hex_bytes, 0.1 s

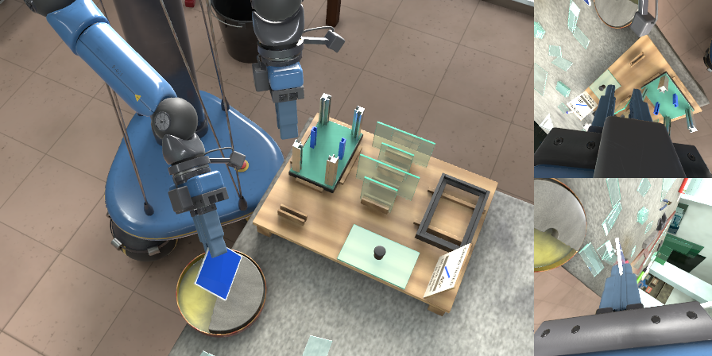R -112 906 415, 29 51 -81, 63 -74 -24, 3. L 10 803 589, 6 93 -37, -14 37 92, 24. Base. Camera 1091, -3 85 52, 100 3 0

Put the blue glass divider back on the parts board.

8547FE7E98468368C5FFF74783F8627FE7D4794BEC800800800
